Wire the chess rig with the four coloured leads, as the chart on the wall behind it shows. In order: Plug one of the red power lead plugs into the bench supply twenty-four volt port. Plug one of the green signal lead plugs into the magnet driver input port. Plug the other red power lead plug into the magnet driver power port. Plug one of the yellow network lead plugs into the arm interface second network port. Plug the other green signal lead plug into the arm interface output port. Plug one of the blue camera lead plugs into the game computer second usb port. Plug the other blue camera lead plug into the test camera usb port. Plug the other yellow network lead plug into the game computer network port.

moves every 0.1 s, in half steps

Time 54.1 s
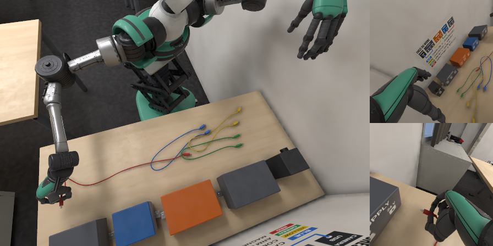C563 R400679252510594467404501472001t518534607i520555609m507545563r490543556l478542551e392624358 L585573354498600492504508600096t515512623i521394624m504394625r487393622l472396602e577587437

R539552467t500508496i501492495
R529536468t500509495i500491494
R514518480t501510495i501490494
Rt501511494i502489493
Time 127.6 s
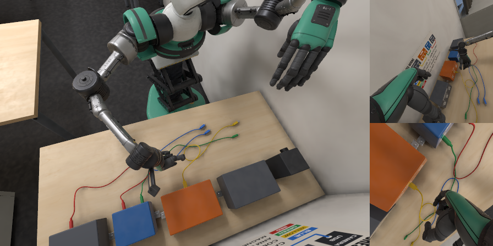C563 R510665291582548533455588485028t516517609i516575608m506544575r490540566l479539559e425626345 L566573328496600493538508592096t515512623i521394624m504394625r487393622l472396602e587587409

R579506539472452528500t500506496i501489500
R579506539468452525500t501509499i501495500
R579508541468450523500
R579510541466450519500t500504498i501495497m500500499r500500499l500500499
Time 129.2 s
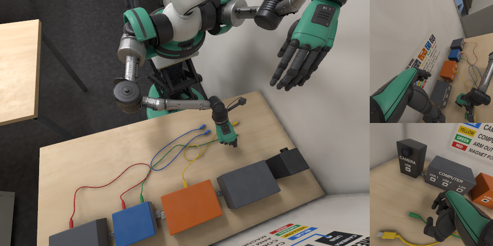C563 R569684324531594516535504406012t518528606i518566607m506543574r490540566l478539560e459629337 L566573328496600493538508592096t515512623i521394624m504394625r487393622l472396602e587587409

R538520525482472486500
R522510514490484492500
hold
hold
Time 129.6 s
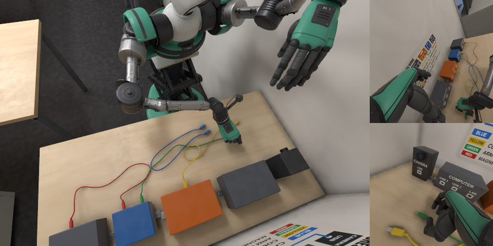C563 R573686327534593513544497410012t518528606i518566607m506543574r490540566l478539560e460631338 L566573328496600493538508592096t515512623i521394624m504394625r487393622l472396602e587587409

hold
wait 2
R498500498
hold
hold
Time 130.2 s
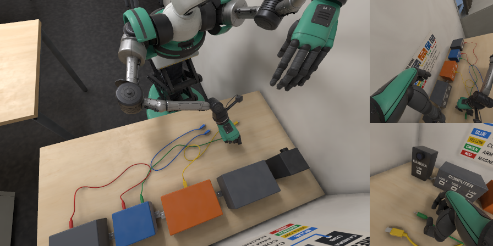C563 R572686326534593513544497410012t518528606i518566607m506543574r490540566l478539560e460631338 L566573328496600493538508592096t515512623i521394624m504394625r487393622l472396602e587587409

hold
R506504504
R512512510500500498500
R518522514
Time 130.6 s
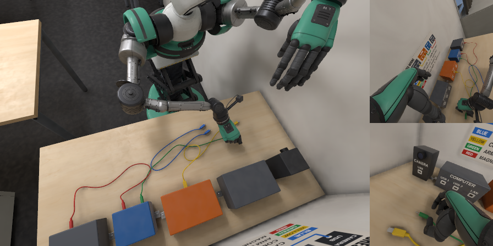C563 R574688327535593513544496410012t518528606i518566607m506543574r490540566l478539560e461632338 L566573328496600493538508592096t515512623i521394624m504394625r487393622l472396602e587587409

R518530512
R512530510
R506524506
hold
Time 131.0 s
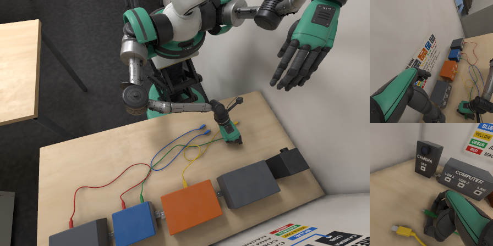C563 R576693329535593513544496410012t518528606i518566607m506543574r490540566l478539560e463635339 L566573328496600493538508592096t515512623i521394624m504394625r487393622l472396602e587587409

R500504500
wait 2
R500500500
R500504500
R502508500
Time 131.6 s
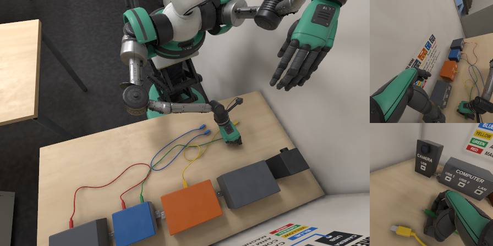C563 R576694329535593513544496410012t518528606i518566607m506543574r490540566l478539560e464636339 L566573328496600493538508592096t515512623i521394624m504394625r487393622l472396602e587587409

R502510498
R500510498
R498510498
R500498500
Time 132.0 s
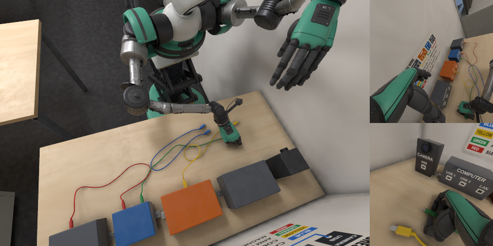C563 R576695329536592513544496410011t518528605i518566607m506543574r490540566l478539560e464636339 L566573329496600493538508592096t515512623i521394624m504394625r487393622l472396602e587587409

R500498500t499500501
hold
hold
hold
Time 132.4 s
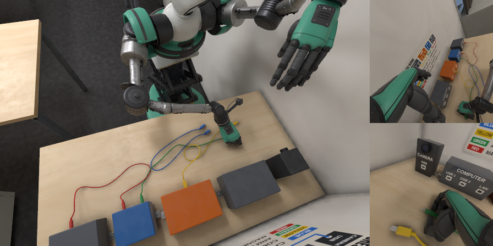C563 R576695329535593513544496410011t518528606i518566607m506543574r490540566l478539560e464636339 L566573328496600493538508592096t515512623i521394624m504394625r487393622l472396602e587587409

hold
Rt500505500i500496500
hold
Ri500496500
Ri501495500
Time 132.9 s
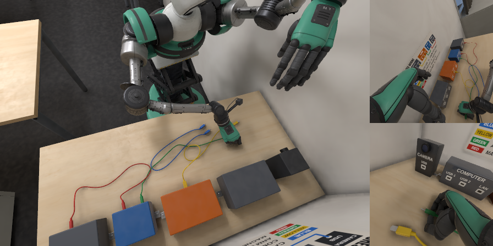C563 R576695329535593513544496410005t518533606i518562607m506543574r490540566l478539560e464636339 L566573328496600493538508592096t515512623i521394624m504394625r487393622l472396602e587587409

hold
Rt500501500i501495500
Rt500502500i500495500
Rt500503500i499500500
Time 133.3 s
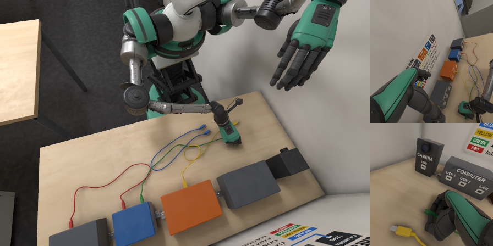C563 R576695329535593513544496410002t518534606i519558608m506543574r490540566l478539560e464636339 L566573328496600493538508592096t515512623i521394624m504394625r487393622l472396602e587587409

Rt500502498i500498498m500500499r500500499l500500499
Rt500505496i501494496m500500497r500500497l501500497
Rt501508495i502490494
Rm500500497r500500497
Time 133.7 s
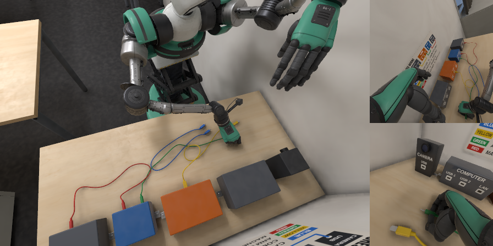C563 R576695328535593513544496410000t518535605i519556607m507543572r490540564l479539558e464636339 L566573328496600493538508592096t515512623i521394624m504394625r487393622l472396602e587587409

R500498500t501510496i502490495m500500497r500500497l501500497
Rt500507498i501493498m500500497r500500497
Rt500504499i501496499m500500497r500500497
Rm500500497r500500497l500500498
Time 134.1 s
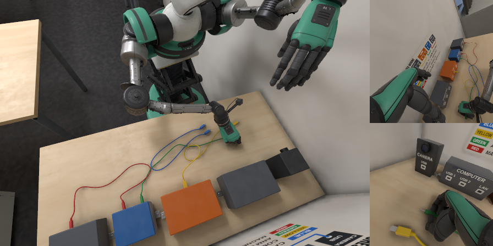C563 R576695328535593513544496410000t518535606i519556608m507544569r490540561l479539555e464636339 L566573328496600493538508592096t515512623i521394624m504394625r487393622l472396602e587587409

Rm500500497l500500498
Rm500500497r500501497l500501498
hold
Rm500501497l500501499
R500500502
Rr499501499l500501499
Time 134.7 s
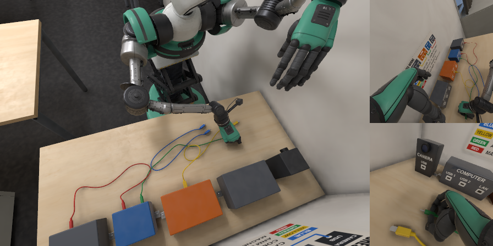C563 R576695328535593513544496410001t518535606i519556608m507545563r490540557l479540552e464636339 L566573328496600493538508592096t515512623i521394624m504394625r487393622l472396602e587587409

hold
hold
R494476512500502500500r500502499l500501499
R486448520500504500500
R464418519500514500500i501495497
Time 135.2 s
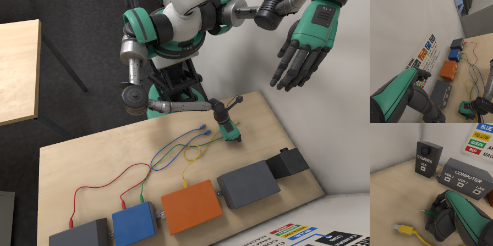C563 R575690330536593513542496409001t517535606i519556608m507545563r490542556l478542551e463634338 L566573328496600493538508592096t515512623i521394624m504394625r487393622l472396602e587587409

R440408513502526500500t501506497i501494496
R420404505502538500500t501507497i501493496
R412410499502544502500t501508496i501492495
R404418496502548504500t501509496i501491495
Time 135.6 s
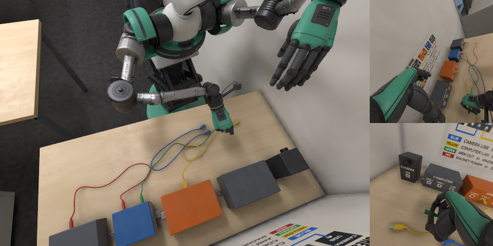C563 R561672331538592505520497402000t518535606i519556608m507545563r490543556l478542551e453627337 L566573328496600493538508592096t515512623i521394624m504394625r487393622l472396602e587587409

R398428492502552504500t502510495
R392438486502556502500i502491494
R388450478502560502500t501511495i502489494
R387466466504562504500t501511495
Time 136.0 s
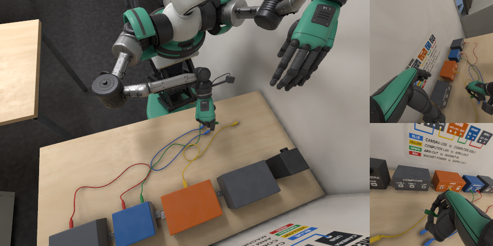C563 R540659328537593491482498402000t518535606i519556608m507545563r490543556l478542551e443622338 L566573328496600493538508592096t515512623i521394624m504394625r487393622l472396602e587587409

R387482456504564504500e454486511
R391500444504564502500
R397518436502562502500
R405536428502560502500
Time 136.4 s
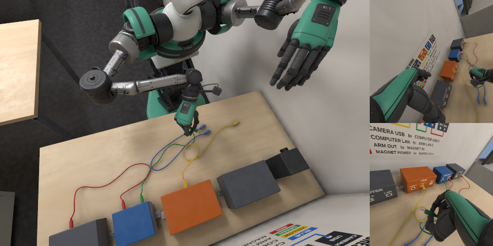C563 R518658317529593479443500418000t518535606i519556608m507545563r490543556l478542551e434621341 L566573328496600493538508592096t515512623i521394624m504394625r487393622l472396602e587587409

R413548423502558502500
R423558421502554502500
R431564421502548502500
R439572421502544500500
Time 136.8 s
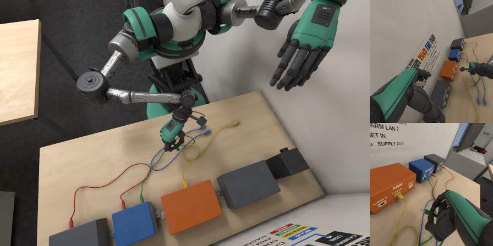C563 R501670301519594472417500445000t518535606i519556608m507545563r490543556l478542551e430625343 L566573328496600493538508592096t515512623i521394624m504394625r487393622l472396602e587587409

R445574419500542500500
R455572421500536500500
R465564425500530500500
R485542432500520500500
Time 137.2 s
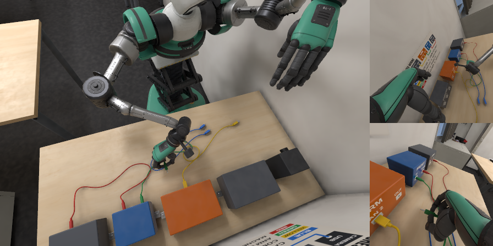C563 R492684285511594469405501468000t518535606i519556608m507545563r490543556l478542551e433630342 L566573328496600493538508592096t515512623i521394624m504394625r487393622l472396602e587587409

R503518440498510500500
R509502464
R506498486
Rt501509496i502491495
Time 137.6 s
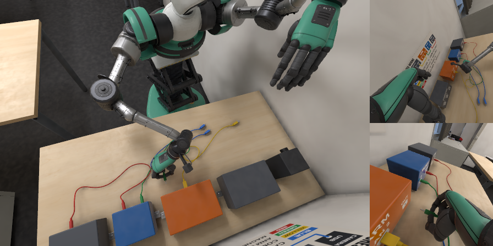C563 R492687277510594468404500472000t518535606i519556608m507545563r490543556l478542551e438631340 L566573328496600493538508592096t515512623i521394624m504394625r487393622l472396602e587587409

Rt500505497i501494496m500501499
Rt500504498i501495497
hold
hold
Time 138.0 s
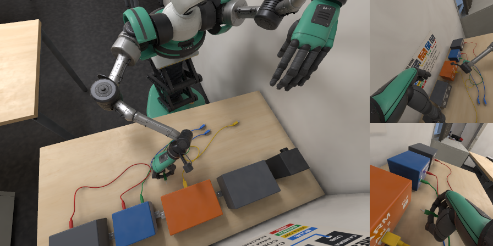C563 R492686277510594468404501472001t518535606i519556608m507546562r490543556l478542551e438631340 L566573328496600493538508592096t515512623i521394624m504394625r487393622l472396602e587587409

R506498486498498498500
R511498470494496498500
R513498464494496498500
R511500468494496498500t501506498i501494497m500500501
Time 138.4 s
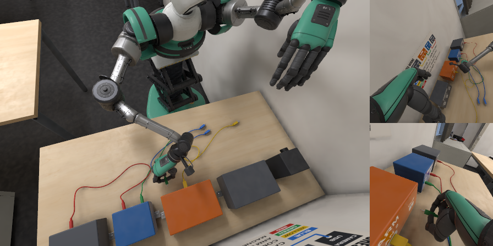C563 R493686273511593466404501470001t518535606i519556608m507546562r490543556l478542551e440631340 L566573328496600493538508592096t515512623i521394624m504394625r487393622l472396602e587587409

R508498476
R504498484
R502498492i501494496
hold
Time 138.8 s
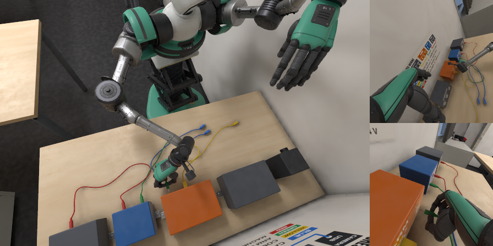C563 R495686268513592464405501469001t518535606i519556608m507546563r490543556l478542551e443631339 L566573328496600493538508592096t515512623i521394624m504394625r487393622l472396602e587587409

hold
R500498500
hold
hold
R500500496
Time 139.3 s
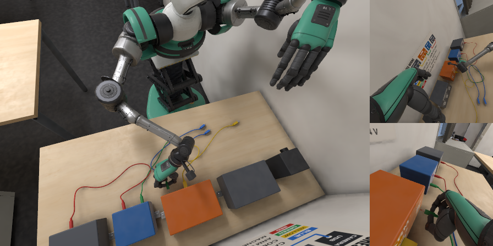C563 R495686268513592464405501469001t518535606i519556608m507546563r490543556l478542551e443631339 L566573328496600493538508592096t515512623i521394624m504394625r487393622l472396602e587587409

R502500494500500502500
R502498492
R504498494500502500500
R502498494
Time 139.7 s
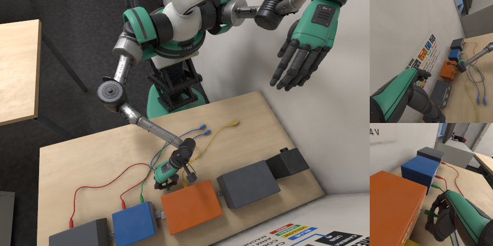C563 R496686267512593464405501470001t518535606i519556608m507546563r490543556l478542551e444631339 L566573328496600493538508592096t515512623i521394624m504394625r487393622l472396602e587587409

R502500494498504500500
R502498494498506500500
R502498494t501505498i501495497
Rt501506497i501494496
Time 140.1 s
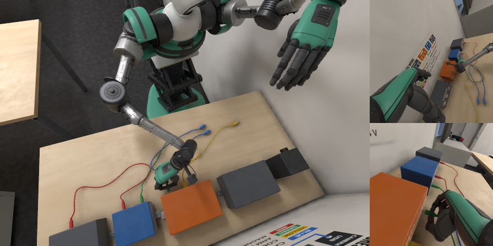C563 R496686266511592463404500473001t517535606i519556608m507546563r490543556l478542551e446631339 L566573328496600493538508592096t515512623i521394624m504394625r487393622l472396602e587587409

Rt501507497i501493496
R500500498t502508496i502492495
Rt502509496i502491495
R500500496500502500500t502511495i502489494
R502500492500504500500
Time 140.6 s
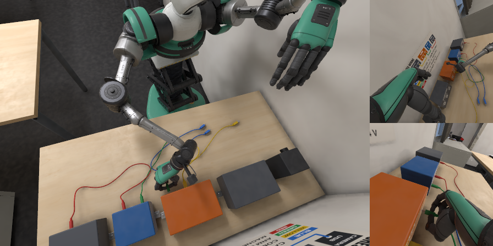C563 R496686266511592463404500473001t517535606i519556608m507546563r490543556l478542551e446631339 L566573328496600493538508592096t515512623i521394624m504394625r487393622l472396602e587587409

R504500488500506500500
R504500488
hold
hold
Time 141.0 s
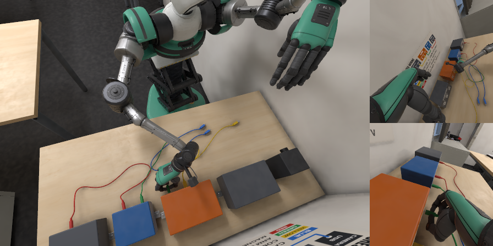C563 R496686265510592463403500476001t516535606i519556608m507546563r490543556l478542551e449632339 L566573329496600493538508592096t515512623i521394624m504394625r487393622l472396602e587587409

hold
R500498490500504500500t504517491i503484489l500499501
R502498486500506500500t505523485i505479483m500499500
R504498484500508500500
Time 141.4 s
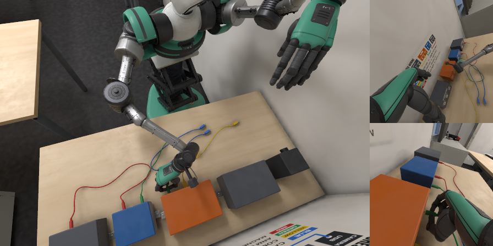C563 R496686264509592463403500478000t515535606i519556608m507545563r490543556l478541551e450632338 L566573329496600493538508592096t515512623i521394624m504394625r487393622l472396602e587587409

R504498484500508500500t507524485i505478483l501500500
R502498484
hold
hold
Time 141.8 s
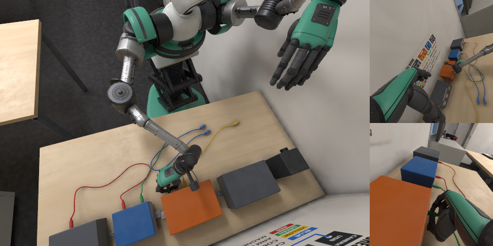C563 R497686263507592463402500481000t514536606i519556608m507545563r490543556l478541551e453632338 L566573329496600493538508592096t515512623i521394624m504394625r487393622l472396602e587587409

hold
R498498496500494498500
R498498500500488500500
R496498502500486500500
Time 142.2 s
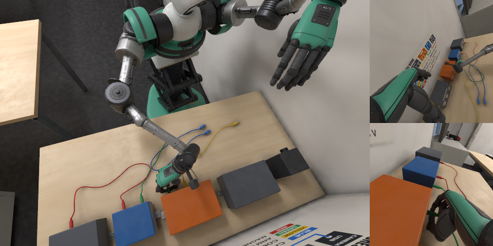C563 R497686263509592463403500475000t516536606i519556608m507545563r490543556l478541551e451632338 L566573328496600493538508592096t515512623i521394624m504394625r487393622l472396602e587587409

R496498506500488500500
hold
hold
hold
R500498500t503513493i503488492
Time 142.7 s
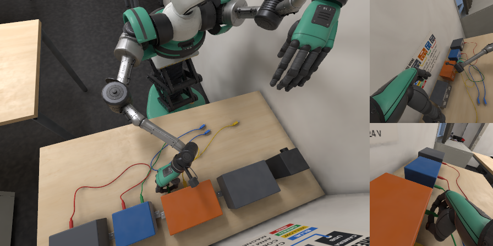C563 R497686263511592463404500472000t517536607i519555608m507545563r490543556l478541551e448631338 L566573328496600493538508592096t515512623i521394624m504394625r487393622l472396602e587587409

Rt500500499i500499500
Rt500499500i500501500
Rt500498500i500502500
R500500500t500498500i500502500
Rt500497500i499502499
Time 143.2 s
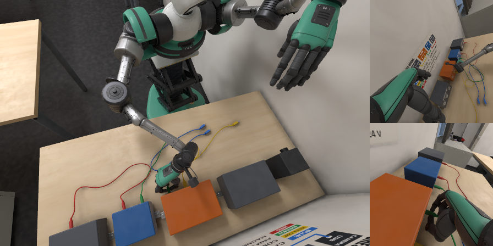C563 R497686263511592463404500472003t517533607i518558608m507545563r490543556l478541551e448631339 L566573328496600493538508592096t515512623i521394624m504394625r487393622l472396602e587587409

Rt500492500i499510499m500499504r500500503l500500502
Rt500492501m500498507r500499504l500499503
Rt500496500i499507500m500499509r500498507l501498506
Rl501498505
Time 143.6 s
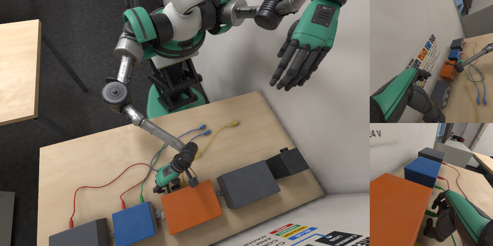C563 R497686263511592463404500472015t517525607i517567607m507543569r490542560l478540554e448631339 L566573328496600493538508592096t515512623i521394624m504394625r487393622l472396602e587587409

R498488508t501502499m500501504r500500504l500500503
R492468524r500500502l500500502
R483450548500498500500i500499500m500500502r500500502l500500502
R475444578
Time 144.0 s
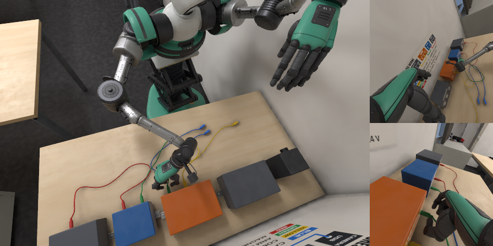C563 R495681268511592463404500471014t518527606i517567608m507544573r490541564l479539558e443629339 L566573328496600493538508592096t515512623i521394624m504394625r487393622l472396602e587587409

R478450594500488502500
R494458594500470504500r500499501
R513470582502452506500
R525480570502442508500
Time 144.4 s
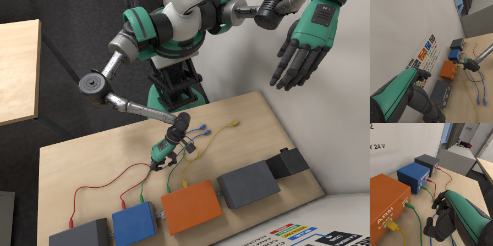C563 R494672286516592465411498454013t518527606i517566608m507543574r490540566l479539559e429626343 L566573328496600493538508592096t515512623i521394624m504394625r487393622l472396602e587587409

R531488563500438508500
R533490561498436508500e454486521
R535494561498436506500
R533496561496436506500
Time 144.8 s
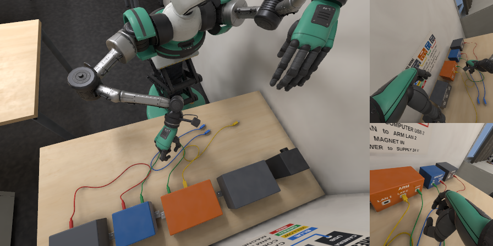C563 R501670298525593473440493421013t518527606i517566608m507543574r490540566l479539559e420624347 L566573328496600493538508592096t515512623i521394624m504394625r487393622l472396602e587587409

R533500559496436506500
R533504559496436504500
R535510559496438504500
R533514559494438502500
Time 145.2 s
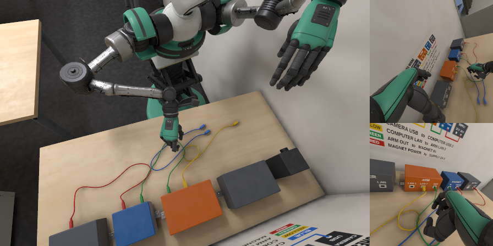C563 R508671311531593482480488403013t518527606i517566608m507543574r490540566l479539559e413624352 L566573328496600493538508592096t515512623i521394624m504394625r487393622l472396602e587587409

R533518559492436502500
R533522559492436502500
R535526557494436500500
R535528557494436500500
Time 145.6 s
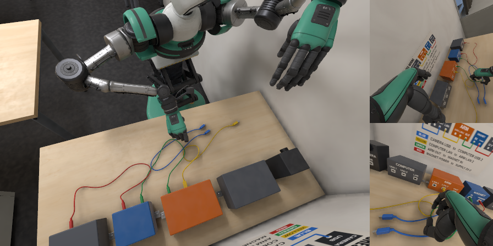C563 R515675323535593492524483404013t518527606i517566608m507543574r490540566l479539559e407625357 L566573328496600493538508592096t515512623i521394624m504394625r487393622l472396602e587587409

R533530555494438498500
R531532553494442498500
R525528544494450498500
R521524536496460498500
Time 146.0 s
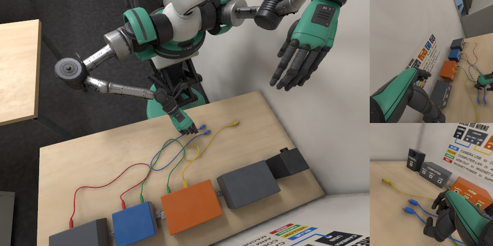C563 R521681334536593503560479422013t518527606i517566608m507543574r490540566l479539559e405626359 L566573328496600493538508592096t515512623i521394624m504394625r487393622l472396602e587587409

R514516524498474498500
R508508512500488498500
hold
hold
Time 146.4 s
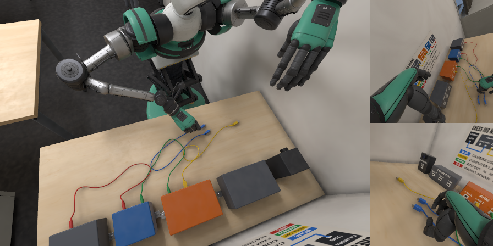C563 R523684337537593506568478430013t518527606i517566608m507543574r490540566l479539559e406627359 L566573328496600493538508592096t515512623i521394624m504394625r487393622l472396602e587587409

hold
Rt500513506i503492503m499497504r500494500l502496501
Rt500517504i503496503m499502509
Rt501521501i503501504m499504510
Rt502523497i501507505m499505511r500497501l502498502
